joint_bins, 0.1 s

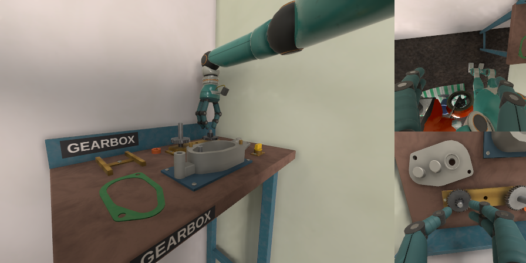R joints 113 65 -84 41 105 -94 -98, 637 -430 75, -7 7 -100, -15 99 8, 31, tips 0 -24 145, 12 23 147, -12 23 147. L joints 37 139 17 99 -38 102 -61, 366 328 345, 0 0 -100, 0 -100 0, 126, tips 0 75 145, 12 -74 147, -12 -74 147. Torso joints 369. Base. Head -34 10. Camera 170 -52 149, 81 -56 -17, -57 -82 0

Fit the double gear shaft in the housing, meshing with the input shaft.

126 128 128 128 128 129 128 42 128 128 128 128 128 128 128 128 128 128 128 128 128 128 128 128 255 128 128 128 128 128 128 128 128 128 128 128 128 128 128 128
